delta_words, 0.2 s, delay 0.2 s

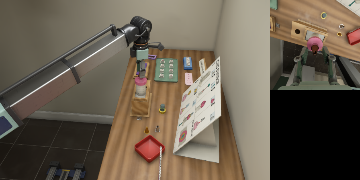R 16 666 992, 0 100 0, 23 0 -97, 44. Camera 895, -1 62 79, 100 2 0

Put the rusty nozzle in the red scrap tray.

R down 6
